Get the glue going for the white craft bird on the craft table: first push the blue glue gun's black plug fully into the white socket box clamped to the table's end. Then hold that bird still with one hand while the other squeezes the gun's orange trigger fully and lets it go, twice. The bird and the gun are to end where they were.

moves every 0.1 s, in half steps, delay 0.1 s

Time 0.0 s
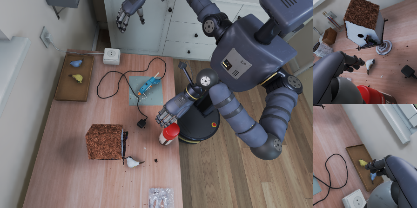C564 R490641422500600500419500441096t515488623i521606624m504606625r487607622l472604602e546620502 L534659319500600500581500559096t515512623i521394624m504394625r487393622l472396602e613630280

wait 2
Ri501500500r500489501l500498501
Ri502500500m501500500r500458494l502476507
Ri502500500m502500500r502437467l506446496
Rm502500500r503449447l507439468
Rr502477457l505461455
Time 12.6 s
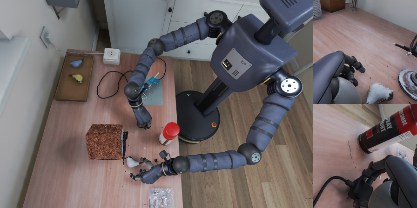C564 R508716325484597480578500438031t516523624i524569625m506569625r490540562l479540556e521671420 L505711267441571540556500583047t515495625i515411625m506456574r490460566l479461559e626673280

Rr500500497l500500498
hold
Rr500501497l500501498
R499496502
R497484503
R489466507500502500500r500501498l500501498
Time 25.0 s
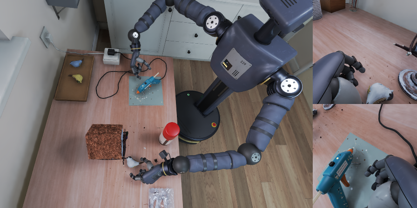C564 R509711405574545449432550446047t515505625i515589626m506544575r490540566l478539559e540648498 L505711267441571540556500583047t515495625i515411625m506456574r490460566l479461559e626673280

R510504495500506494500
hold
hold
R511506487 L491512508
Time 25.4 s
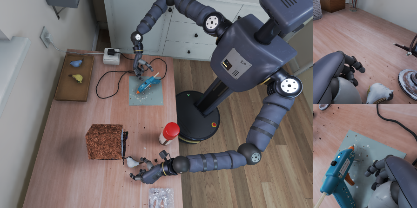C564 R512712403574540445433555450047t515505625i515589626m506544575r490540566l478539559e540647498 L505711267441571540556500583047t515495625i515411625m506456574r490460566l479461559e626673280

R519512475 L480526514
R523516468 L475534517
R523514468 L474532514
R522508472 L479526512
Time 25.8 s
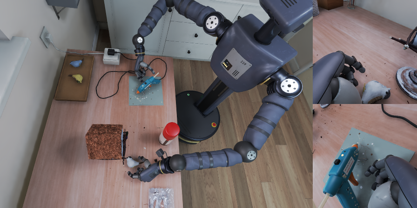C564 R515714399574540446433555450047t515505625i515589626m506544575r490540566l478539559e539649497 L501716270441571540556500583047t515495625i515411625m506456574r490460566l479461559e623674283

R518504479 L486518510
R515502482 L494510506
R514502484
R508500490
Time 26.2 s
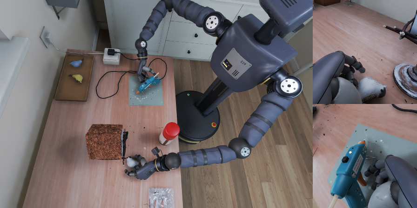C564 R519715393574540446433555450047t515505625i515589626m506544575r490540566l478539559e538652496 L498720272441571540556500583047t515495625i515411625m506456574r490460566l479461559e619676287

hold
hold
hold
Lt500495500i500505500
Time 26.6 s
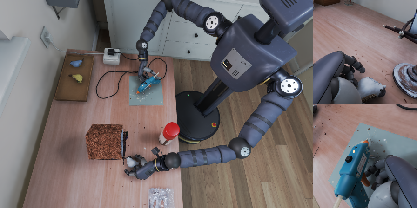C564 R520715392574540446433555450047t515505625i515589626m506544575r490540566l478539559e538652495 L498720272441571540556500583047t515495625i515411625m506456574r490460566l479461559e618676287

hold
Li500505500
Lt500496500i500505500
Li500505500
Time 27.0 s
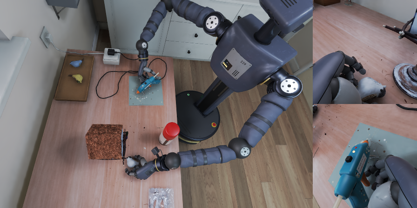C564 R520715392574540446433555450047t515505625i515589626m506544575r490540566l478539559e538652495 L498720272441571540556500583040t515491625i515416625m506456574r490460566l479461559e619676287

Lt500497500i500505500
Lt500497500i500505500
Lt500497500i500505500
Lt500496500i500505500
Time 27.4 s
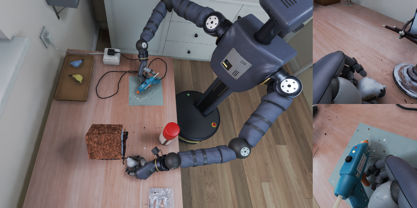C564 R520715392574540446433555450047t515505625i515589626m506544575r490540566l478539559e538652495 L498720272441571540556500583033t515488625i515422626m506456574r490460566l479461559e619676287

Lt500496500i500505500
Lt500496500i500505500
Lt500495500i500505500
Lt500497499i500504499m500500499r500500499
Lt500495499i500506499m500500497r500500497l501500498
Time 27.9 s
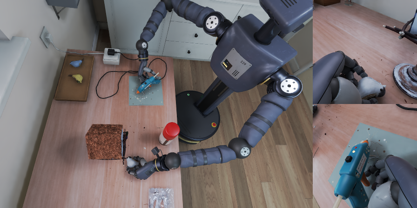C564 R520715392574540446433555450047t515505625i515589626m506544575r490540566l478539559e538652495 L498720272441571540556500583027t515484625i515428626m506456574r490460566l479461559e619676287

Lt500495499
Lt500492499i500506499m500500497r500500497l501500497
Lm500500497r500500497
Lm500500497l500500497
Lt500494500i501507499m500500497r500500497
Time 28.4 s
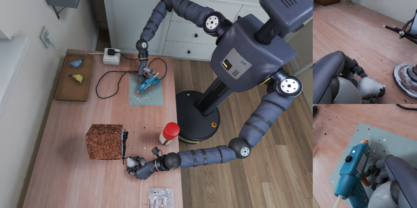C564 R520715392574540446433555450047t515505625i515589626m506544575r490540566l478539559e538652495 L498720272441571540556500583026t515483624i515428626m506456570r490460562l479461556e619676287

hold
Lm500500498r499499498l500499499
hold
hold
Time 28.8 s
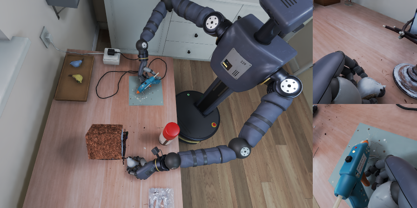C564 R520715392574540446433555450047t515505625i515589626m506544575r490540566l478539559e538652495 L498720272441571540556500583026t515484625i515429626m506456566r490459559l479460554e619676287

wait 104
Lt499493499i501506499r500499500l500499500
hold
hold
hold
hold
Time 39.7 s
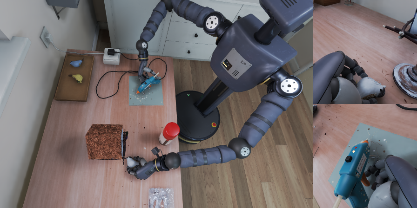C564 R520715392574540446433555450047t515505625i515589626m506544575r490540566l478539559e538652495 L498720272441571540556500583026t514483624i515429626m506456566r490458559l478459554e619676287

hold
hold
hold
hold
hold
hold
hold
Lt501493499
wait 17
Lt502493500i500506499
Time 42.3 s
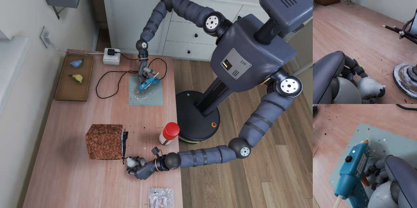C564 R520715392574540446433555450047t515505625i515589626m506544575r490540566l478539559e538652495 L498720272441571540556500583026t515483624i515429626m506456566r490458559l478459554e619676287

hold
hold
hold
hold
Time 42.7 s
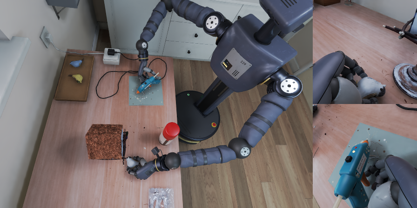C564 R520715392574540446433555450047t515505625i515589626m506544575r490540566l478539559e538652495 L498720272441571540556500583026t516483625i515429626m506456566r490458559l478459554e619676287

hold
Lt499493499
hold
hold
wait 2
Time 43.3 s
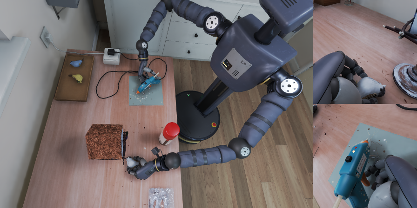C564 R520715392574540446433555450047t515505625i515589626m506544575r490540566l478539559e538652495 L498720272441571540556500583026t515483625i515429626m506456566r490458559l478459554e619676287

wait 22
Lt499494499
hold
hold
hold
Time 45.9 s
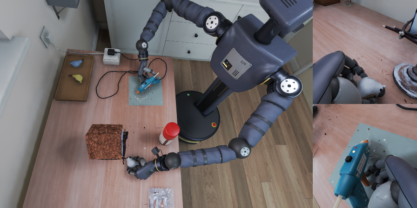C564 R520715392574540446433555450047t515505625i515589626m506544575r490540566l478539559e538652495 L498720272441571540556500583026t515483625i515429626m506456566r490458559l478459554e619676287

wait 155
Lt501493499
hold
hold
hold
hold
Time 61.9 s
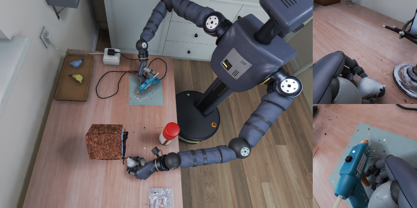C564 R520715392574540446433555450047t515505625i515589626m506544575r490540566l478539559e538652495 L498720272441571540556500583026t515483624i515429626m506456566r490458559l478459554e619676287

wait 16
Lt499494499
hold
hold
hold
hold
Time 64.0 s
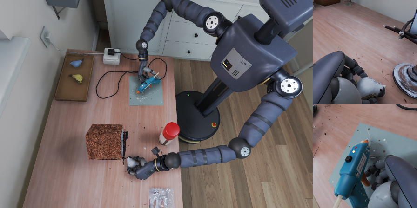C564 R520715392574540446433555450047t515505625i515589626m506544575r490540566l478539559e538652495 L498720272441571540556500583026t514483624i515429626m506456566r490458559l478459554e619676287

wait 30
Lt501493500
hold
hold
hold
hold
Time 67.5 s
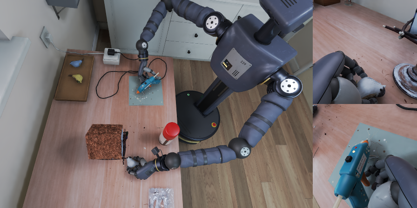C564 R520715392574540446433555450047t515505625i515589626m506544575r490540566l478539559e538652495 L498720272441571540556500583026t515483625i515429626m506456566r490458559l478459554e619676287

hold
hold
hold
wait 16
Rt500504500i500496500
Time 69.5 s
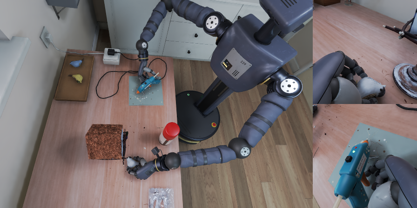C564 R520715392574540446433555450044t515506625i515587626m506544575r490540566l478539559e538652495 L498720272441571540556500583026t515483625i515429626m506456566r490458559l478459554e619676287

hold
Rt500504500
Rt500504500i500496500
hold
Rt500506500i500494500m500500499r500500499 Lt499493499
Rt501524497i502477497m500500497r500500497l501501499
Rt503540491i504461491l501500497
Rt503545487i504458487m500500497r500500497l501500497
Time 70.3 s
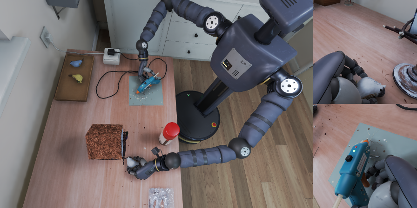C564 R520715392574540446433555450034t516512624i516579625m506544573r490540565l479539558e538652495 L498720272441571540556500583026t514483625i515429626m506456566r490458559l478459554e619676287

Rt502545485i504464487m500500497r500500497l501500497
Rt500522496i504481496m500500499r500500499l500501500
Rt499498500i502500500m500500502r500500502l500500501
Rt498496500i502502500m500500502r500500502
Rt498495500i502503500l500500501
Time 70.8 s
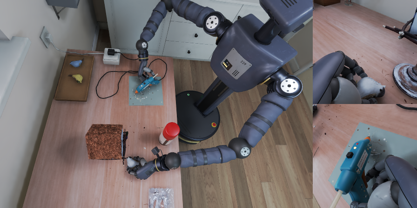C564 R520715392574540446433555450028t519516625i515575625m506544571r490540563l479540556e538652495 L498720272441571540556500583026t514483625i515429626m506456566r490458559l478459554e619676287

Rt499499500i501500500l500500501
Rt499496500i501505500m500500501r500500501l500500501
Rt499496500i500506500m500500502l500500502
Rt498495500i500505500r500500502
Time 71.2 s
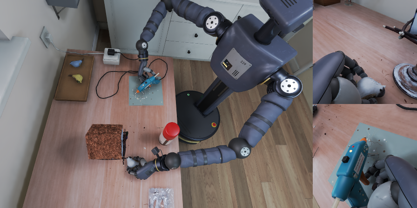C564 R520716392574540446433555450042t517507625i516584625m506544572r490540564l479539558e538652495 L498720272441571540556500583026t514483625i515429626m506456566r490458559l478459554e619676287

Rt498499500
Rt499502500i499500500
Rt500504500i499494500
Rt500504500
Rt500504500i500494500 Lt501493499
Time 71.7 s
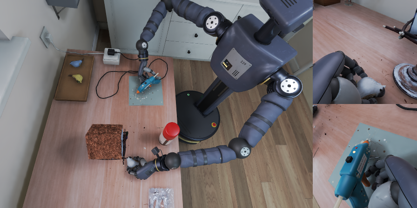C564 R520715392574540446433555450045t515506625i515587625m506544574r490540566l478539559e538652495 L498720272441571540556500583026t514483625i515429626m506456566r490458559l478459554e619676287

Rt500504500i500499500
Rt501507500i501492500
Rt501524497i502474496m500500498r500501498l501500498
Rt503540491i505459489m500500497r500500497
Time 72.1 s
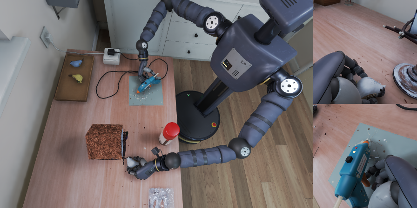C564 R520715392574540446433555450041t515508625i515584625m506544574r490540566l478539559e538652495 L498720272441571540556500583026t515483625i515429626m506456566r490458559l478459554e619676287

Rt503545488i505459486m500500497r500500497l501500497
Rt503548484i505462485m500500497r500500497
Ri501462484m500500497r500500497l500500498
Rt501525495i498478494m500500499r500500499l500500499
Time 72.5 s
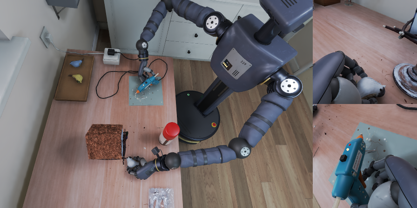C564 R521715392574540446433555450029t517514624i522572625m506544570r490540563l479539556e538652495 L498720272441571540556500583026t515483625i515428626m506456566r490458559l478459554e619676287

Rt500498500i502501500m500500502r500500502l500500501
Rt499497500i501502500r500500502
R500502500499500502500t499496500i501503500
Rt500499500i502500500
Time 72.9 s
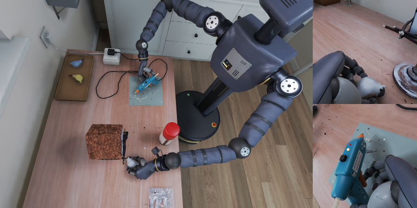C564 R520715392574540446433555450036t517510625i519577625m506544571r490540563l479540556e538652495 L498720272441571540556500583025t515483624i515429626m506456566r490458559l478459554e619676287

Rt500496500i501505500m500500501r500500501l500500501
R501498498t498497500i498507500m500500502r500500502l500500502
Rt498497500i497508500m500500502
Rt498500500i495505500m500500502r500500502
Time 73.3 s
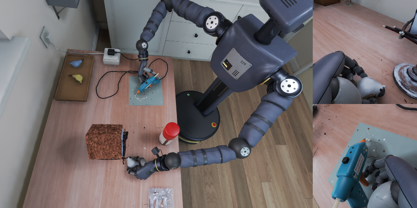C564 R520716392573541446433554450045t517504624i520584625m506544572r490540564l479539558e538652495 L498720272441571540556500583026t515483625i515429626m506456566r490458559l478459554e619676287

Rt500502500i497501500l500500501
Rt500503500
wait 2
Rt500498500i500502500 Lt500495499i501505499
Rt500497500 Lt500498500i500502500
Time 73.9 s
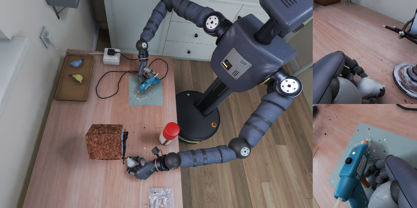C564 R520715392573541446433554450046t515505624i515588625m506544574r490540566l478539559e538652495 L498720272441571540556500583026t515483624i515429626m506456566r490458559l478459554e619676287

Lt500501500i500499500
Rt500499500 Lt500502500i500498500
Lt500503500i500497500
Lt500504500i500496500
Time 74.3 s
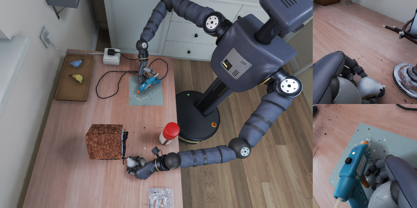C564 R520716392573541446433554450049t515503624i515590625m506544574r490540566l478539559e538652495 L498720272441571540556500583028t515485624i515427626m506456566r490458559l478459554e619676287

Lt500511500i500487500m500500504r500500502l500500502
Li500486500m500500506r500500503
Lt500506500m500500506r500499503
Lm500500504r500500502l500500502
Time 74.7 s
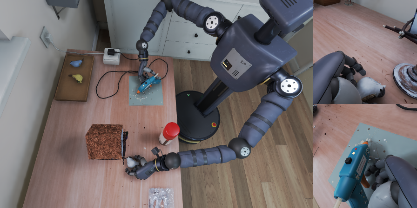C564 R520716392573541446433554450049t515503624i515590625m506544574r490540566l478539559e538652495 L498720272441571540556500583043t515494625i515415626m506456570r490458561l478459555e619676287

R499500504 Lr500500502
R491496514
R480492527 Lm500500501r500500502l501500501
R467484542 L506492496
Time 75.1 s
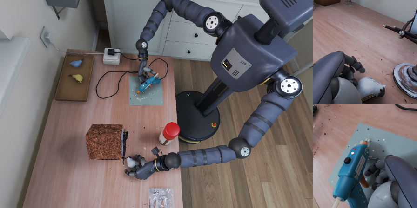C564 R520715393574541446433554450049t515503624i515590625m506544574r490540566l478539559e538652496 L498720272441571540556500583046t515495625i515411626m506456574r490458564l478459557e619676287

R461474552 L514484490r500501501
R464452549 L524472485r500501501l500501501
R473436537 L532464479
R481442525 L537452477r500501501
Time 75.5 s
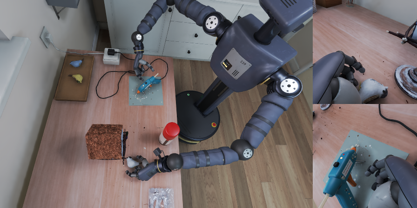C564 R512709403573541445433554450049t515503624i515590625m506544574r490540566l478539559e541646499 L500717270441571539556500583046t515495625i515411626m506457574r490459565l478459558e622675284

R489462515 L542446476e546476463
R493482508 L541450480l501501501
L535458484
R500498500 L525468489
